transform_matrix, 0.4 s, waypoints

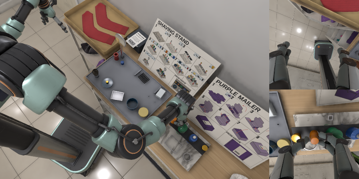R 325 -625 112, -2 -4 -100, -30 -95 5, 23, tips 0 -22 145, 12 20 147, -12 18 146. L 491 230 189, 0 0 -100, 0 -100 0, 126, tips 0 75 145, 12 -74 147, -12 -74 147. Base. Camera 6 -569 1032, 36 20 -91, 47 -88 0
right matrix: 0.953 -0.302 -0.023 0.325 -0.302 -0.952 -0.040 -0.625 -0.010 0.045 -0.999 0.112; gripper: 0.023; thumb: 0.000 -0.022 0.145; index: 0.012 0.020 0.147; middle: -0.012 0.018 0.146
left matrix: 1.000 0.000 -0.002 0.491 0.000 -1.000 0.001 0.230 -0.002 -0.001 -1.000 0.189; gripper: 0.126; thumb: 0.000 0.075 0.145; index: 0.012 -0.074 0.147; middle: -0.012 -0.074 0.147
base: 0.000 0.000 0.000

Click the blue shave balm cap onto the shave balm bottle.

right matrix: 0.953 -0.302 -0.023 0.325 -0.302 -0.952 -0.040 -0.625 -0.010 0.045 -0.999 0.119; gripper: 0.027; thumb: 0.000 -0.023 0.145; index: 0.012 0.022 0.147; middle: -0.012 0.022 0.147
left matrix: 1.000 0.000 -0.002 0.491 0.000 -1.000 0.000 0.230 -0.002 0.000 -1.000 0.189
